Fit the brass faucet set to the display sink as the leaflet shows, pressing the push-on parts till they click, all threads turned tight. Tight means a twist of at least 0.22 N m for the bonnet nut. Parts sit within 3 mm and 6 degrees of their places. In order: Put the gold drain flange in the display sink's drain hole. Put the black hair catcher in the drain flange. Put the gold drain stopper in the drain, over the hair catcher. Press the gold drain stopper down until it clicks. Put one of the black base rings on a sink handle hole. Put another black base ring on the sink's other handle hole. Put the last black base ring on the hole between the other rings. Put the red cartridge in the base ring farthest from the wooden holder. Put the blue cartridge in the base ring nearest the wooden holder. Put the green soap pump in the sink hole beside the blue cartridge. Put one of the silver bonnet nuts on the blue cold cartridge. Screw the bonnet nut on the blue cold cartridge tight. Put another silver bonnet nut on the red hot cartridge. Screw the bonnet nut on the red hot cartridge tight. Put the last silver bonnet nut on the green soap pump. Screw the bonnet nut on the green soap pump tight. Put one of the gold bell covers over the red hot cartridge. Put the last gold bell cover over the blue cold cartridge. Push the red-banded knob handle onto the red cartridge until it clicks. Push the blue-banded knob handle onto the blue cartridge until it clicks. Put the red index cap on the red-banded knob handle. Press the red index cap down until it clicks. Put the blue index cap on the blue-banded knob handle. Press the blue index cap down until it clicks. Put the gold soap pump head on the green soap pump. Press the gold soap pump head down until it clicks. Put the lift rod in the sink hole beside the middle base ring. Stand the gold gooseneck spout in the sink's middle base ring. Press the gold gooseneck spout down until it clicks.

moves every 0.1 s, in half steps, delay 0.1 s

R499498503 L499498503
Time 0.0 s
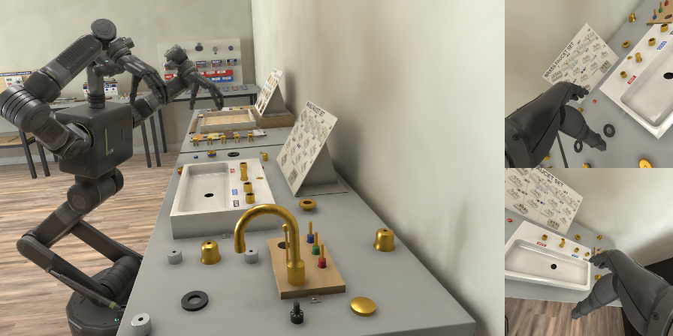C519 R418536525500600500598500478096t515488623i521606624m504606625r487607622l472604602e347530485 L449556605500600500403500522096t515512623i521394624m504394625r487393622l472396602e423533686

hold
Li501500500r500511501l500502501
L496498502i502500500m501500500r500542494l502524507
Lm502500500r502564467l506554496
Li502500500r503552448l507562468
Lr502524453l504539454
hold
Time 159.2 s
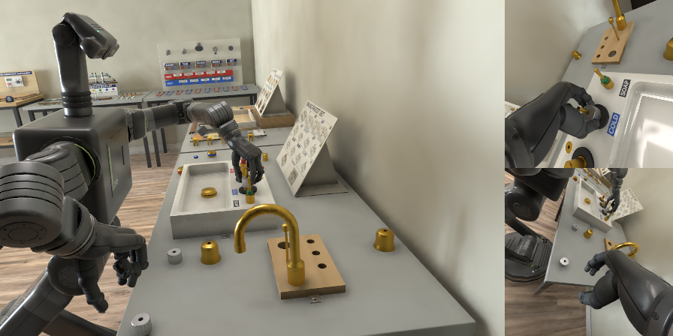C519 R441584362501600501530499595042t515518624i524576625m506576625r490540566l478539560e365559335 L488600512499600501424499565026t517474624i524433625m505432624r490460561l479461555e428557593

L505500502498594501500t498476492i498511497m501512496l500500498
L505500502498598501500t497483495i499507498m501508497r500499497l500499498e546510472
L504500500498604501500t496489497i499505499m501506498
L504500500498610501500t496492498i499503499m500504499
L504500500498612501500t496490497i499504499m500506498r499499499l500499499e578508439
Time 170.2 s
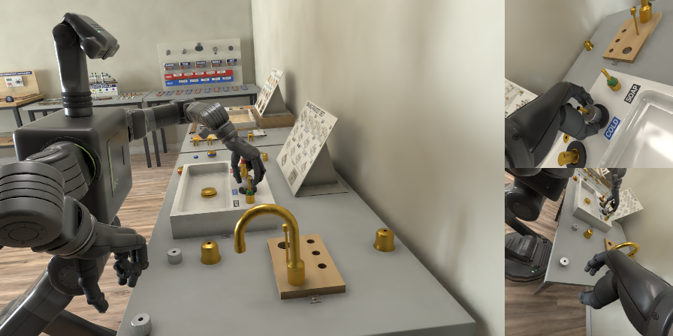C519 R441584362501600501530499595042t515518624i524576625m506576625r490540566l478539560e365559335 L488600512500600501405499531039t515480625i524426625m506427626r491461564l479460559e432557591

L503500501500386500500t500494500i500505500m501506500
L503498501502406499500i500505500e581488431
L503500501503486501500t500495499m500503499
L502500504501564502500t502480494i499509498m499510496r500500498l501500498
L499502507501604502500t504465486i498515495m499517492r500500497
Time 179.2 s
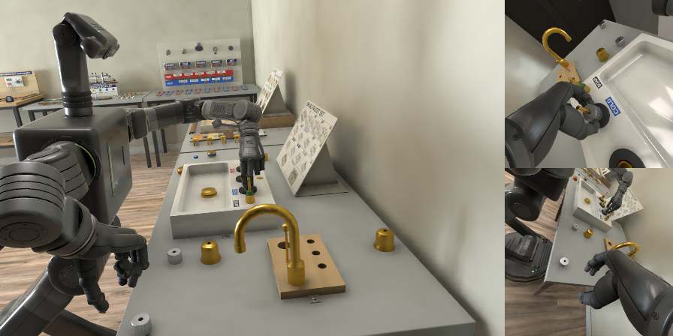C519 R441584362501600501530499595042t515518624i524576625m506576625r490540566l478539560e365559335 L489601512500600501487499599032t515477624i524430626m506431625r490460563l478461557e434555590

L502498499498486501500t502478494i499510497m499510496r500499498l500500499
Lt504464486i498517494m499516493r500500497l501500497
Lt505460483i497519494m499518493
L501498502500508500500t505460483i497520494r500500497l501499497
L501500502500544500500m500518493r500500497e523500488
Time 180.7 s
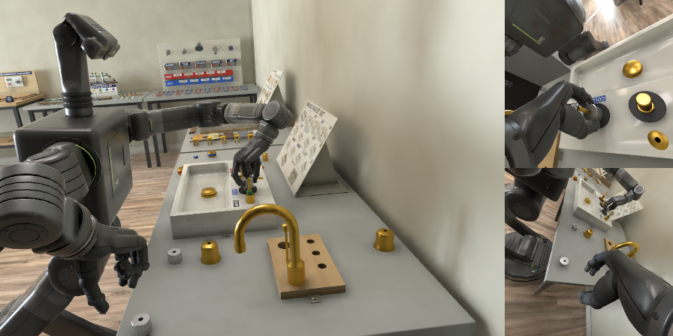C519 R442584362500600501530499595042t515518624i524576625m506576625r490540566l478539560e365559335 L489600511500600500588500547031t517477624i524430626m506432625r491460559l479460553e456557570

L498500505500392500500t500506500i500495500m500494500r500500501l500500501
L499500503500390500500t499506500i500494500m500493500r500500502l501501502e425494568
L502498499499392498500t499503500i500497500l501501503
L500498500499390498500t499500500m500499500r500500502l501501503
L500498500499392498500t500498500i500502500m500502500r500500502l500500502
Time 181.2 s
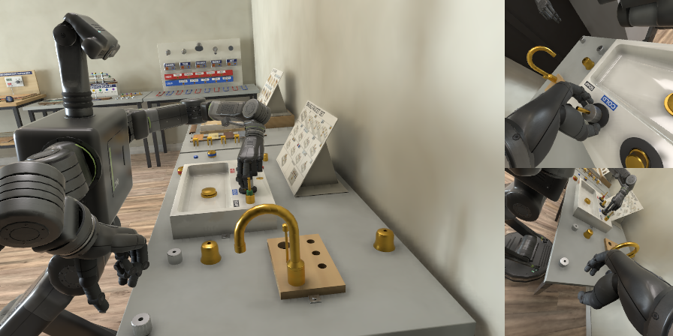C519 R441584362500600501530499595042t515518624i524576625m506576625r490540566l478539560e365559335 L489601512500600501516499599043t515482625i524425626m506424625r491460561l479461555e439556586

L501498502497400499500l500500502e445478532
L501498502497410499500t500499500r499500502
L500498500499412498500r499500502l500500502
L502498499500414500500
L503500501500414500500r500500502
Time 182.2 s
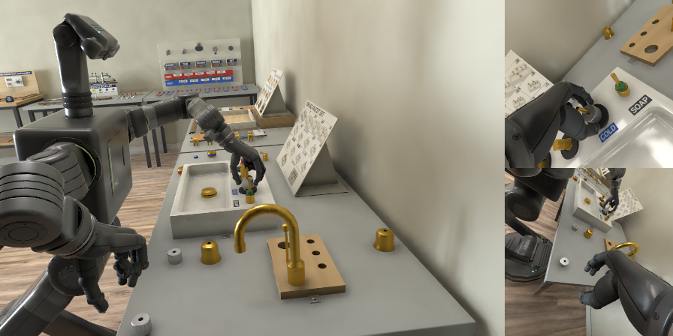C519 R441584362501600501530499595042t515518624i524576625m506576625r490540566l478539560e365559335 L488601512500600500400500501039t515481625i524426626m506426625r490460566l479461559e437551587

L503500501501396502500t500495500i500506500e583468418
L501500502503460501500t500495500i500506500m501505500e533458464
L502498504503544501500t500499500i500502500m501500500
L498502505501594502500t501486497i499506498m500505498r500500499
L498500505500606500500t502471490i498513495m499513495r500500497l501499498e411508576
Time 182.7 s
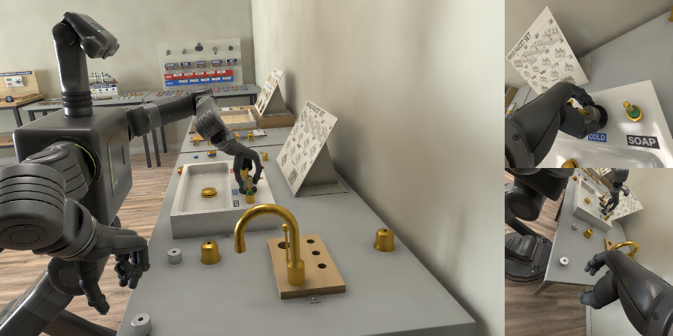C519 R442584362500600501530499595042t515518624i524576625m506576625r490540566l478539560e365559335 L489601511500600500410500457031t515477625i524433626m507430626r490460566l479461559e448546578

L499500503500606500500t503458482i497521492m499519492
L502498504498602501500t502461482r500500497l501499497e426502547
L504498503498596501500t502461483i497523492m499519492r500500497
L505498504497590499500l500500498e461500521
L505498504497584499500t501462483m500519492r500500497l500500498
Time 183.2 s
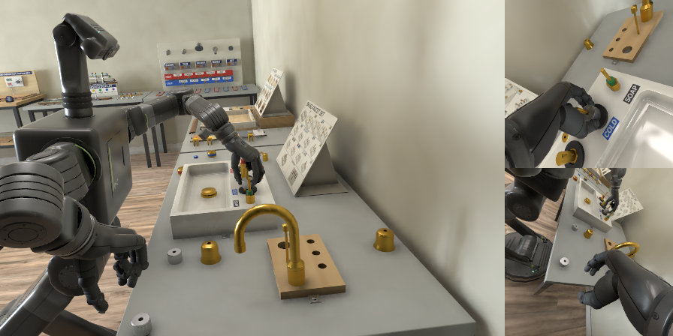C519 R441584362501600501530499595042t515518624i524576625m506576625r490540566l478539560e365559335 L488601512499600501411499545026t518474624i524433625m506432625r490460562l479460556e429547592

L505498504497582499500
L506498503498584501500t499461482r500499497l500499498
L506498503498588501500e533534485
L505498502498598501500r500499498l500499498
L505498502497594499500
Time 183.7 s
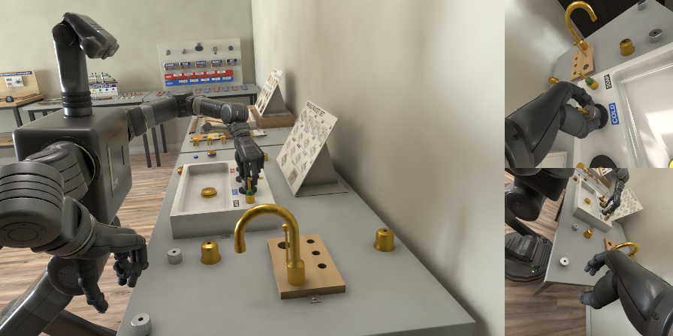C519 R441584362501600501530499595042t515518624i524576625m506576625r490540566l478539560e365559335 L488601512500600501466499594025t520473624i524433625m506433624r490459558l478460553e430551592

L503500501500496500500t494462482r500499498l500499498
L501500502
hold
Lt495462483i497521492r499498499
hold
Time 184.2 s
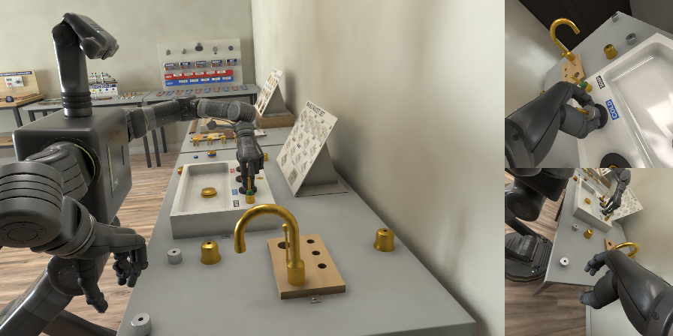C519 R441583362501600501530499595042t515518624i524576625m506576625r490540566l478539560e365559335 L488601512500600501481499598025t519473624i524434625m506432625r490458556l478458551e433554590

hold
L507498501498508501500
L510498501497520499500t494462483i497520493
L510496501497528499500
L509496500497532499500e522498486
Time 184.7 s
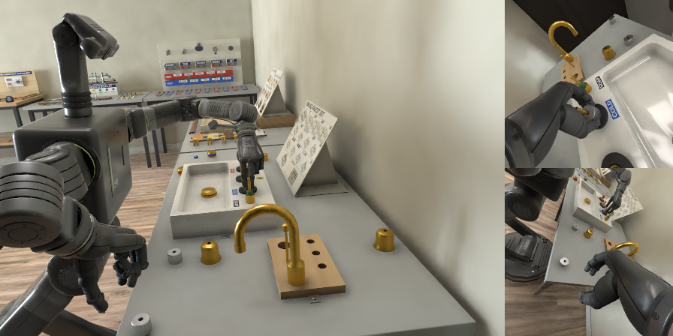C519 R441584362501600501530499595042t515518624i524576625m506576625r490540566l478539560e365559335 L488601512500600500487500599025t520473624i525434625m506432625r490457555l478458551e434554590

L503500501500496500500t491462482e496498502
hold
hold
hold
hold
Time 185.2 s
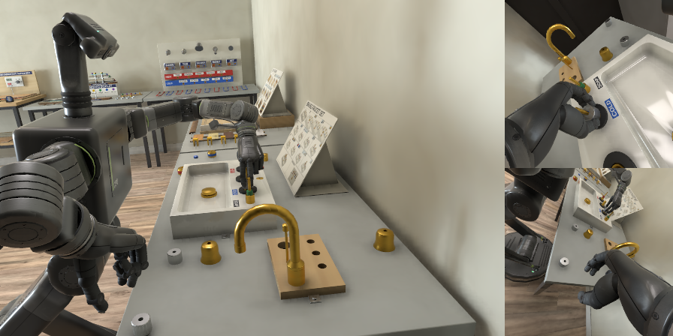C519 R441584362501600501530499595042t515518624i524576625m506576625r490540566l478539560e365559335 L488601512500600500489500599025t519473624i525435625m506432625r490457555l478458551e434554590

L503500501500500500500
Lt491462482
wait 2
Lt492467486i496516495m500517494
Lt496486496i498507498m501507498
Lt501500500i500499500m501500500
Lt500501500i501499500m500499500
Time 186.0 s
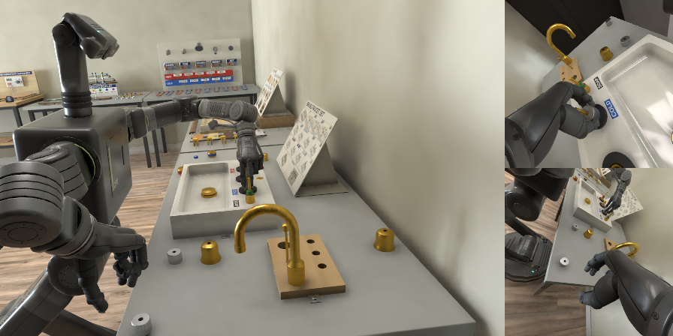C519 R441584362501600501530499595042t515518624i524576625m506576625r490540566l478539560e365559335 L488601512500600500488499599026t518474624i525435625m505431625r490457555l478458551e433554590

Lt500501500i501498500m500499500
Lt499501500i500498500m500498500
Lt498504500i500496500m500496500
Lt497507500i499493500m500492500r500501502l500501501
Lt496506500i499494500m500495500r500502506l501502505
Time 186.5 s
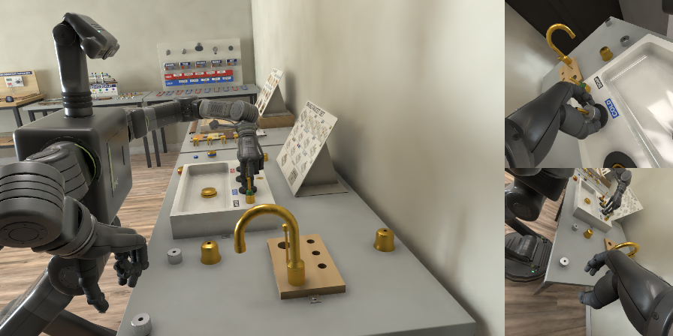C519 R441584362501600501530499595042t515518624i524576625m506576625r490540566l478539560e365559335 L488601512500600500489500599034t518478624i525430625m506427625r490457556l478458551e434554590

Lt497503500m501498500r500502504l500502504
L501498502t499500500i499499500m501502500r500502507l501502504
L501482502l501502503
L503462501500502500500t500499500r500501505l501501503
L503444501r500500502
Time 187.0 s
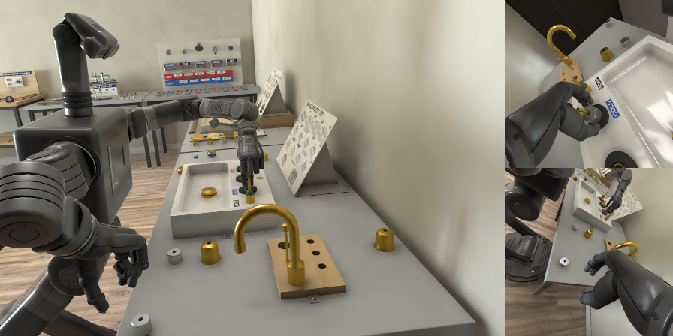C519 R441584362501600501530499595042t515518624i524576625m506576625r490540566l478539560e365559335 L488599512500600500489500599042t515482624i524425625m507425625r490460564l479462557e434554590

L501436502r500500502
L497434495l500499501
L492438481i500499500
L480456454l500499501e517472486
L465478423e527472478
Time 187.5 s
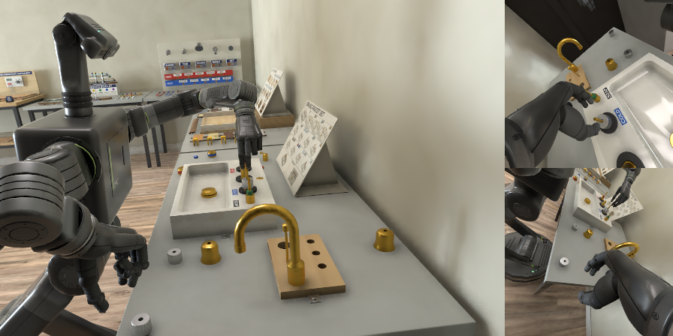C519 R441584362501600501530499595042t515518624i524576625m506576625r490540566l478539560e365559335 L487583509500600501490499599042t515482624i524425625m507425625r490460566l478461559e435549588

L455496406498500501500
L454504402
L455508401
L455512401e549480453
L455514404e550476445
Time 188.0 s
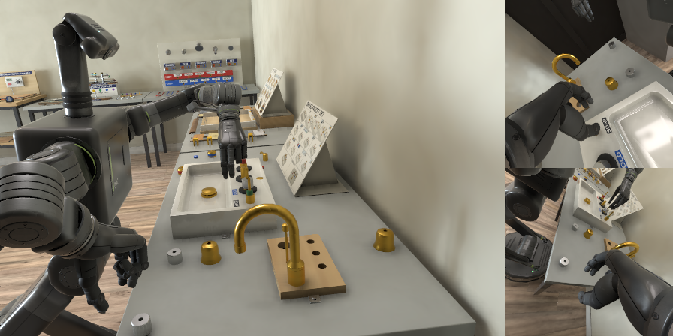C519 R441584362501600501530499595042t515518624i524576625m506576625r490540566l478539560e365559335 L475583484499600500490500599042t515482624i524424625m507425625r490460566l478461559e445544581

L455514404
L455514404497502499500
L455514404
L454514402e550474411
L455514404
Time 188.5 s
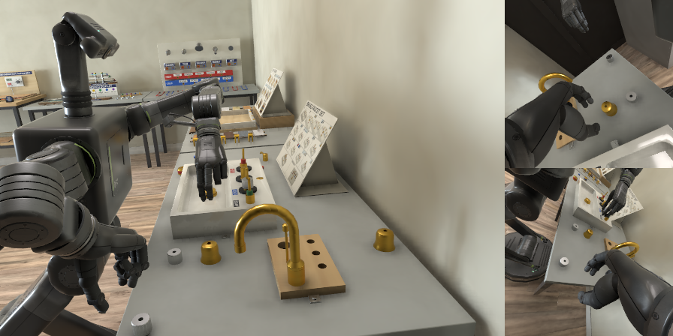C519 R441584362501600501530499595042t515518624i524576625m506576625r490540566l478539560e365559335 L463587458500600500491500600042t515482624i524424625m507425625r490460566l478461559e459538563

L455516406
L455520404
L456530408
L459540413
L465556423e518520399
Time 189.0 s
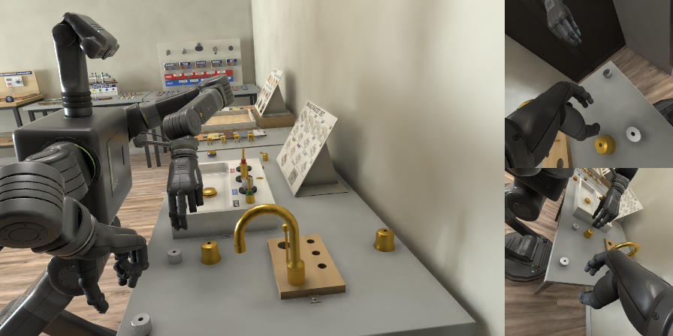C519 R441584362501600501530499595042t515518624i524576625m506576625r490540566l478539560e365559335 L451593433500600500491500600042t515482624i524424625m507425625r490460566l478461559e469534536

L472568440e515544419
L483562464e514568454
L490548482497502499500e510578476
L498534496e505564493
L500522500e503546496
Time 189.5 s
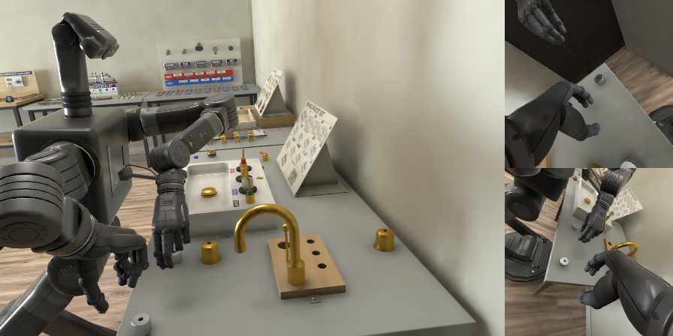C519 R441584362501600501530499595042t515518624i524576625m506576625r490540566l478539560e365559335 L445608421500600499492501600042t515482624i524424625m507425625r490460566l478461559e473547519

L503512501e501534497
L501510502e500530496
Le499518498
hold
hold
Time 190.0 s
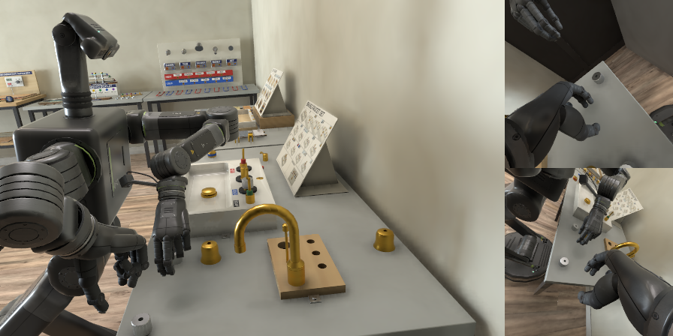C519 R441584362501600501530499595042t515518624i524576625m506576625r490540566l478539560e365559335 L445611421500600499492501600042t515482624i524424625m507425625r490460566l478461559e473556519

hold
B500503500
B499513500
B498529500
B498543500
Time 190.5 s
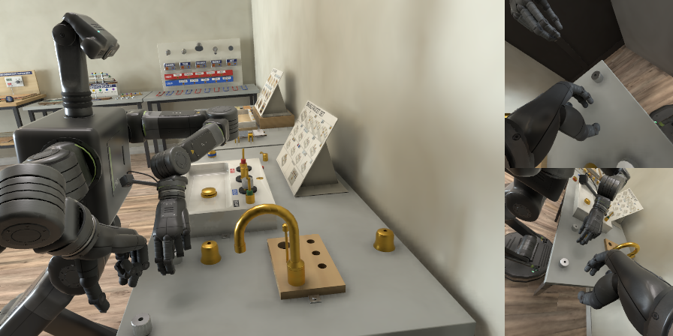C519 R441584364500600502530498595042t515518624i524576625m506576625r490540566l478539560e365559337 L445611423500600500492500600042t515482624i524424625m507425625r490460566l478461559e472556522

B497549500
B497547500
B498537500
B499522500
hold
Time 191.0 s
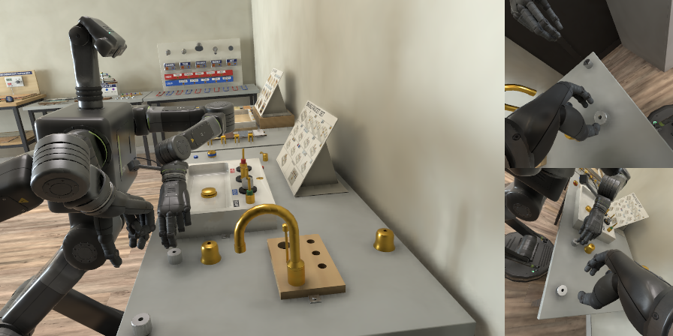C519 R437583390501600500530499595042t515518624i524576625m506576625r490540566l478539560e361559361 L441610449500600498492502600042t515482624i524424625m507425625r490460566l478461559e469556545

hold
hold
hold
hold
hold
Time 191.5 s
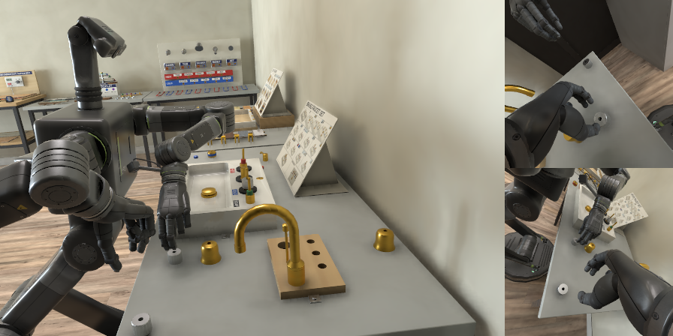C519 R437584388501600501530498595042t515518624i524576625m506576625r490540566l478539560e361559362 L441611447500600499492501600042t515482624i524424625m507425625r490460566l478461559e469556546

hold
hold
hold
hold
hold
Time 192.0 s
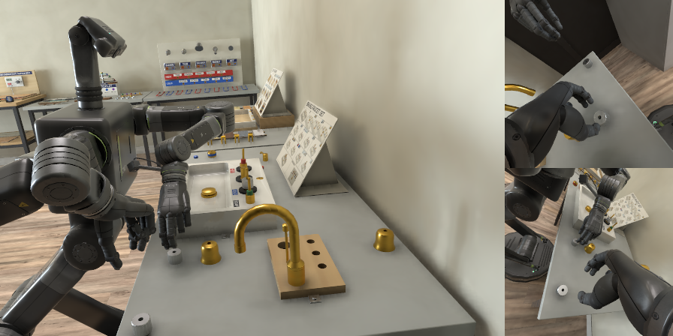C519 R437584389501600501530499595042t515518624i524576625m506576625r490540566l478539560e361559362 L441611448500600499492501600042t515482624i524424625m507425625r490460566l478461559e469556546

hold
hold
hold
L500518500e498530496
L498536501500498500500e496560497
L499544503e493574499
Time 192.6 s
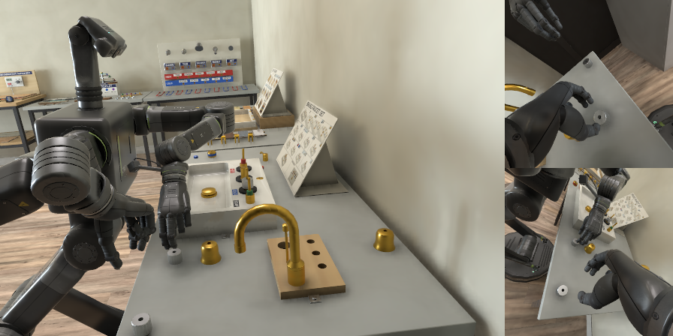C519 R437584389501600501530499595042t515518624i524576625m506576625r490540566l478539560e361559362 L441612448500600499492501600042t515482624i524424625m507425625r490460566l478461559e469558546

L501542502e489570501
L501532502e488556500
L501522502e491538500
L501510502e495520498
hold
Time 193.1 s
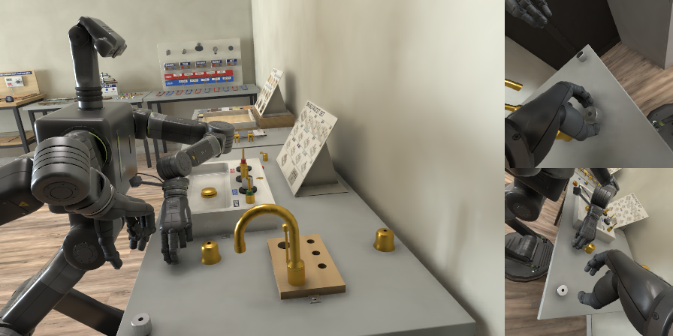C519 R437584389501600501530499595042t515518624i524576625m506576625r490540566l478539560e361559362 L441622448500600499491501600042t515482624i524424625m507425625r490460566l478461559e466574547

hold
Lt500497500i500503500m500503500
Lt500495500i500505500m500505500
Li500505500m500505500
Lt500496500i500505500m500505500
Lt500496500i500505500m500505500
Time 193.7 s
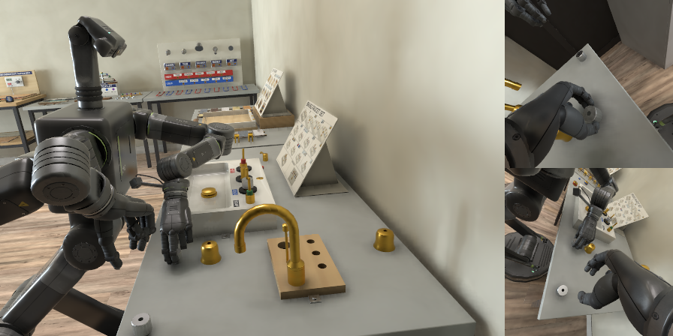C519 R437584389501600501530499595042t515518624i524576625m506576625r490540566l478539560e361559362 L441622448500600499491501600034t515478624i524429625m507429625r490460566l478461559e466575547

Lt500501500i500505500m500501500
Li500505500
Lt500493499i499502500m500504499r500500499
Lt501481495i499506498m499509497r500500497l501500498
Lt501480495
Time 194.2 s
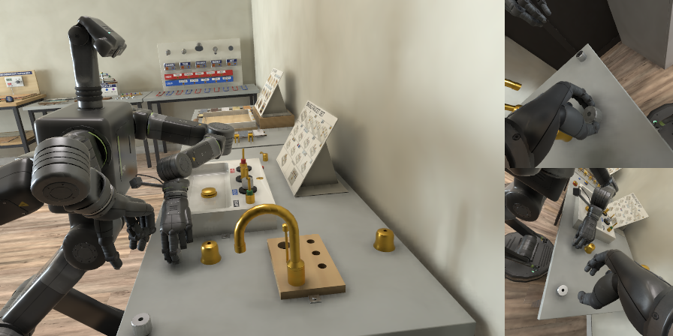C519 R437584389501600501530499595042t515518624i524576625m506576625r490540566l478539560e361559362 L441622448500600499491501600031t515479625i524434626m507431625r490460566l478461559e466575547

Lt502479495i499508498m499509497r500500497l501499497
Li499509497m500510496r500500497
L501496502t501480494r500500497l501500498
L502478504500496500500t501479494i498510497m500511496r500500497l500500498
L502454508500492500500r500500497l500500498
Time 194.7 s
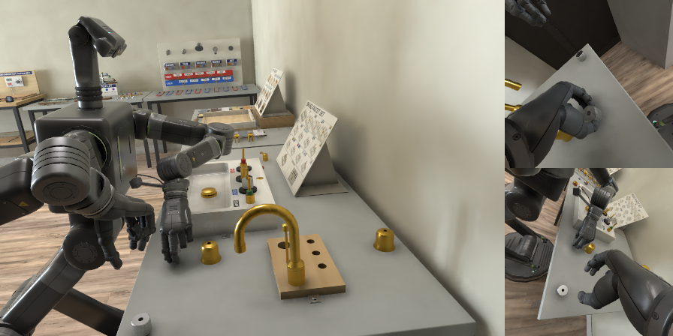C519 R437584389501600501530499595042t515518624i524576625m506576625r490540566l478539560e361559362 L441622448500600499491501600028t516476624i524433625m506432625r490460562l479460556e466575547

L506428519500486500500t501478494l500500498
L514414538500482500500t501477493i499511497m500512496r500499497l500499498
L524414560500478500500t502474492i499512497m500513495l500499498
L530426577500476500500t502472490i499513496m500514494l500499498
L535440590500474500500i498513496r500499499
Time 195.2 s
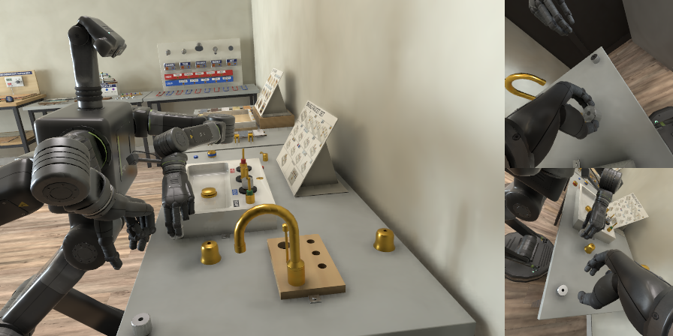C519 R437584389501600501530499595042t515518624i524576625m506576625r490540566l478539560e361559362 L444605455500600499478501598028t515475624i524433625m506432625r490459558l478459553e468565553

L536454595500476500500t502472491l500499499
L537462601501476502500r500499499e475472600
L538468602501476502500e465474603
L539470604500476500500
L538472602500476500500r499498499
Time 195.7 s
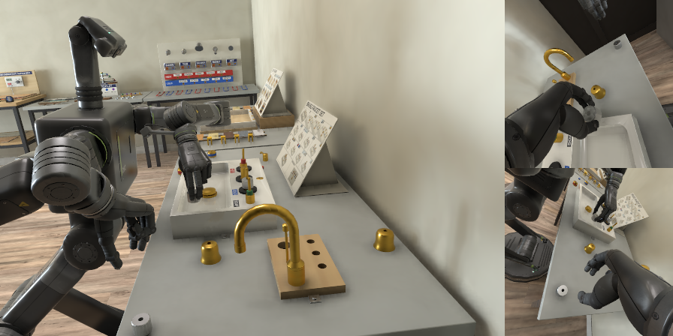C519 R437584389501600501530499595042t515518624i524576625m506576625r490540566l478539560e361559362 L453593480500600499456501590027t515475624i524434625m506432625r490458556l478458551e462558578

L540472603501476502500
L540472603503476501500
L540470603502476499500
L538472602500476500500
L540472606500476500500
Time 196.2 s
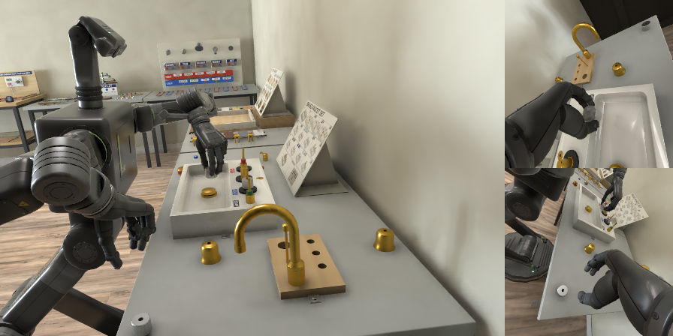C519 R437584389501600501530499595042t515518624i524576625m506576625r490540566l478539560e361559362 L463586506501600499438501579027t515475624i524434625m507432625r489457556l478458551e446555603

L539472604501476502500
L540472603501476502500
L539472602500476500500e426490545
L539474602502476499500e432488537
L540474603502476499500
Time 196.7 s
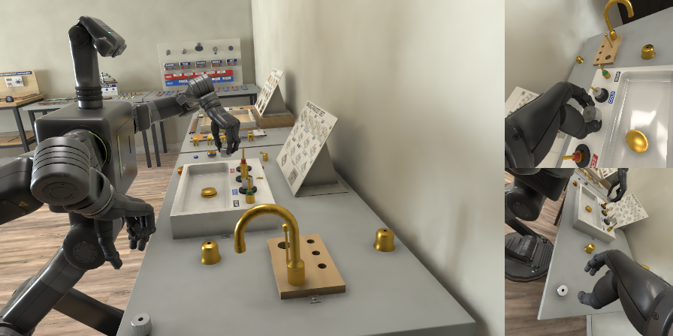C519 R437584389501600501530499595042t515518624i524576625m506576625r490540566l478539560e361559362 L473579533500600499423501563027t515475624i524434625m507432625r489457556l478458551e426553619

L539480602500476500500
L536486595500478500500
L528496576501482502500
L521504555501488502500
L515508533502492499500
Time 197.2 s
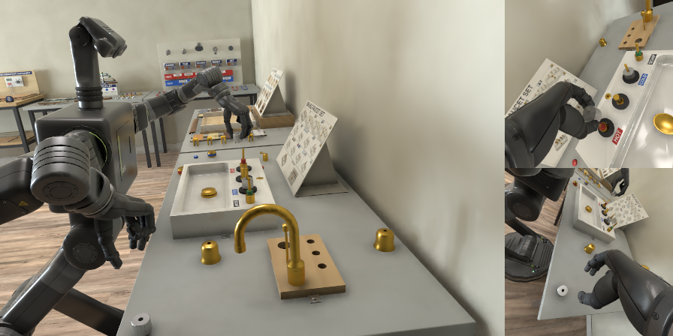C519 R437583389501600501530499595042t515518624i524576625m506576625r490540566l478539560e361559362 L482574557501600499411501546027t515475624i524434625m507432625r489457556l478458551e412553625

L510510518502494499500
L505510509
L502508504500498500500
hold
hold
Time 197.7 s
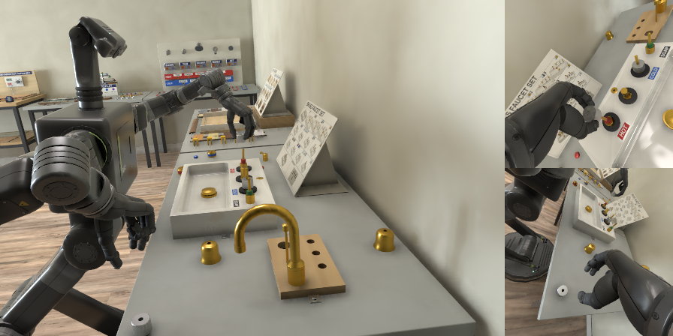C519 R437584389501600501530499595042t515518624i524576625m506576625r490540566l478539560e361559362 L484577562501600500409501542027t515475624i524434625m507432625r489457556l478458551e410554625

hold
hold
hold
L504500498
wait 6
L505514504
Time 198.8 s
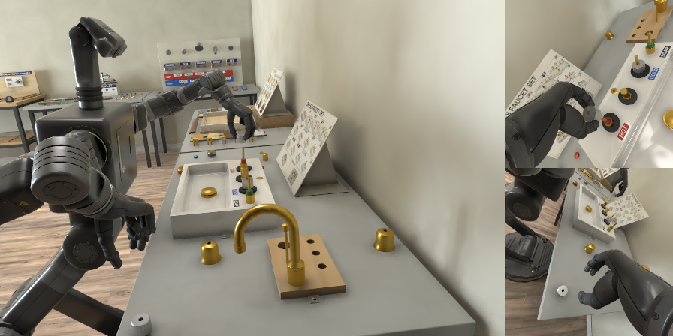C519 R437584389501600501530499595042t515518624i524576625m506576625r490540566l478539560e361559362 L484577562501600500409501542027t515475624i524434625m507432625r489457556l478458551e410554625

L507530505501500502500
L506540503
L503540501
L500534500
L500526500
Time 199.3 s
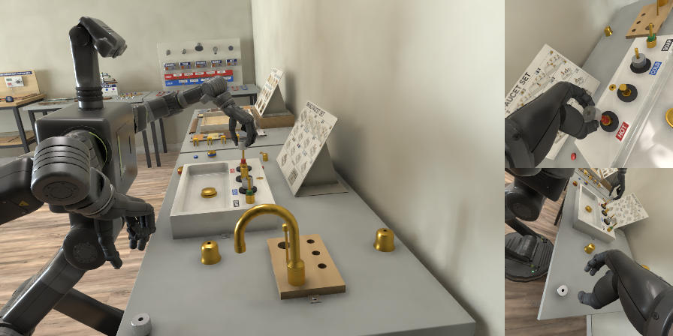C519 R437584389501600501530499595042t515518624i524576625m506576625r490540566l478539560e361559362 L485584562500600500409500542027t515475624i524434625m507432625r489457556l478458551e409556626

L503518501
L503512501
hold
hold
hold
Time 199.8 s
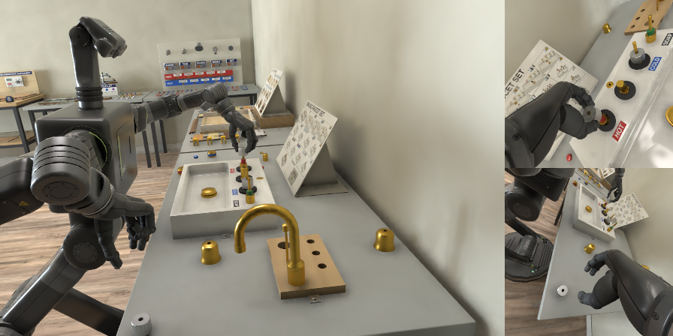C519 R437584389501600501530499595042t515518624i524576625m506576625r490540566l478539560e361559362 L485589562500600500409500542027t515475624i524434625m507432625r489457556l478458551e408557626

L501500502
hold
L501502502
L501504502
L503506501
L503506501
L501508502
L501508502
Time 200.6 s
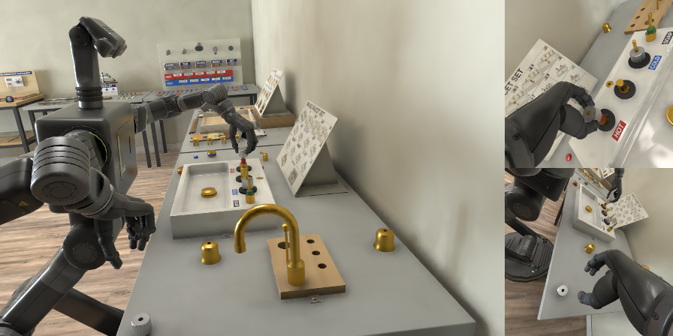C519 R437584389501600501530499595042t515518624i524576625m506576625r490540566l478539560e361559362 L485590562500600500409500542027t515475624i524434625m507432625r489457556l478458551e408557626

L500510500
L498510501
L499510503
L499510503
L499510503
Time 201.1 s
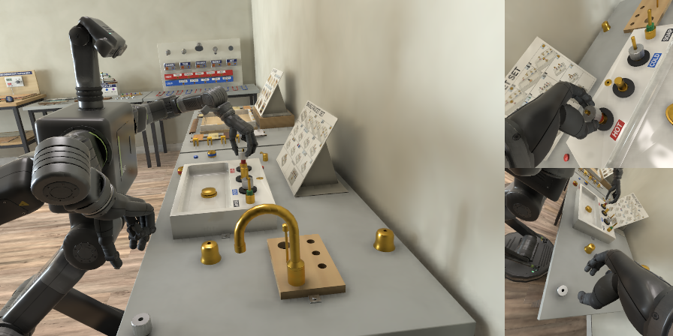C519 R437584389501600501530499595042t515518624i524576625m506576625r490540566l478539560e361559362 L484593562500600500409500542027t515475624i524434625m507432625r489457556l478458551e407558626

L498510501
L498510501
L501510502
L501510502
L501508502
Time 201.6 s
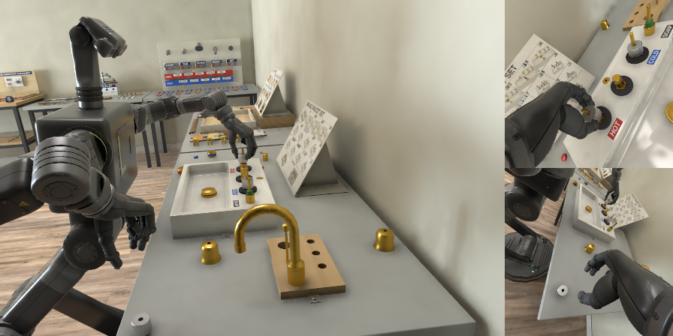C519 R437584389501600501530499595042t515518624i524576625m506576625r490540566l478539560e361559362 L484596562500600500409500542027t515475624i524434625m507432625r489457556l478458551e406558626

L501508502
L501510502
L501512502
L501510502
L501508502
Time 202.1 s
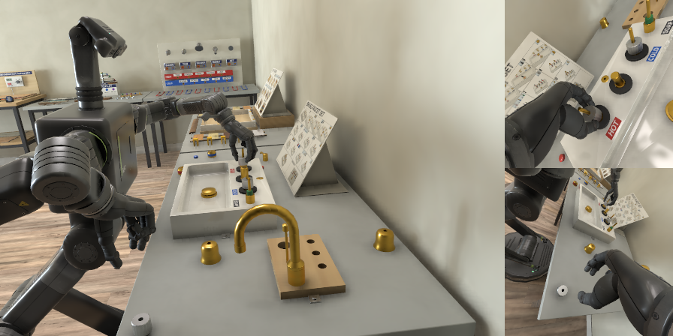C519 R437584389501600501530499595042t515518624i524576625m506576625r490540566l478539560e361559362 L484598562500600500409500542027t515475624i524434625m507432625r489457556l478458551e405559626

hold
hold
L501502502499536503500t501486497i499507499m500507498
L501502502499572503500t500501500i500501500m500501500e506496499
L501504502498592501500t500499500i500501500m500501500
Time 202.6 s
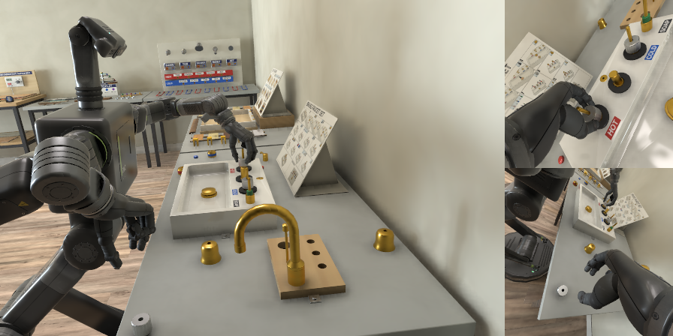C519 R437584389501600501530499595042t515518624i524576625m506576625r490540566l478539560e361559362 L484599562500600500413500550028t516475624i524433625m507432625r489457556l478458551e405559626

L501502502499598498500t500499500
L501502502499602498500t499496500m500501500r500503507l501503507
L504500503498606501500t500486497i499507498m500506498r501503509
L504500503498608501500t501476493i498512497m499511496r500502505l501502504
L503500501500608500500t501473491i498515496m499513495r500499498l500499498e586508458
